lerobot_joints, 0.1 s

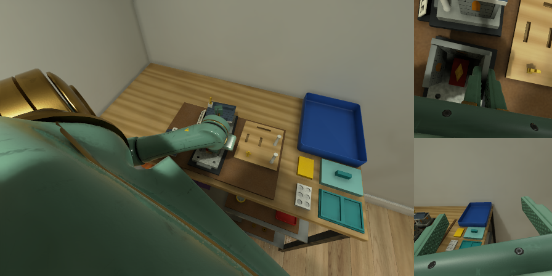R joints -20 46 59 112 -80 79 -76, 357 -467 475, 79 61 -7, 61 -79 9, 110. L joints 0 33 -24 119 38 -104 -89, 383 288 98, 43 20 -88, 42 -91 0, 7. Torso joints 462. Base. Head 46 55. Camera 81 51 669, 40 41 -82, 71 -70 0
{"right_j1.pos": -20.4, "right_j2.pos": 46.3, "right_j3.pos": 59.4, "right_j4.pos": 111.6, "right_j5.pos": -79.8, "right_j6.pos": 79.4, "right_j7.pos": -76.3, "right_grip.pos": 100, "left_j1.pos": 0.0, "left_j2.pos": 32.9, "left_j3.pos": -24.0, "left_j4.pos": 119.4, "left_j5.pos": 37.7, "left_j6.pos": -104.0, "left_j7.pos": -89.1, "left_grip.pos": 7, "t1.pos": 462.0, "forward.pos": 0.0, "left.pos": 0.0, "turn_left.pos": 0.0, "pan.pos": 45.6, "tilt.pos": 54.8}

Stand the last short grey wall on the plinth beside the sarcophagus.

{"right_j1.pos": -20.4, "right_j2.pos": 46.3, "right_j3.pos": 59.4, "right_j4.pos": 111.6, "right_j5.pos": -79.7, "right_j6.pos": 79.4, "right_j7.pos": -76.4, "right_grip.pos": 100, "left_j1.pos": 0.0, "left_j2.pos": 32.9, "left_j3.pos": -24.5, "left_j4.pos": 118.8, "left_j5.pos": 36.9, "left_j6.pos": -103.0, "left_j7.pos": -89.2, "left_grip.pos": 0, "t1.pos": 462.0, "forward.pos": 0.0, "left.pos": -0.2, "turn_left.pos": 0.0, "pan.pos": 45.5, "tilt.pos": 54.8}
